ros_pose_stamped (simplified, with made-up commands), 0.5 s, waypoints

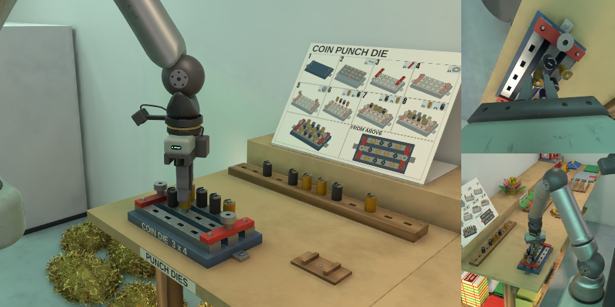R 384 -222 76, 0 0 -100, 80 60 0, 22. Base. Camera -116 -861 405, 67 69 -29, 72 -69 1
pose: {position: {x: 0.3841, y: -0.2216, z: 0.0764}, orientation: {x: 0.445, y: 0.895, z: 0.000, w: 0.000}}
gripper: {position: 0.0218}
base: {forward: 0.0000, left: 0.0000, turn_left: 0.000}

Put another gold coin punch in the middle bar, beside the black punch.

pose: {position: {x: 0.3842, y: -0.2214, z: 0.0669}, orientation: {x: 0.445, y: 0.895, z: 0.000, w: 0.001}}
gripper: {position: 0.0000}
base: {forward: 0.0000, left: 0.0001, turn_left: 0.000}
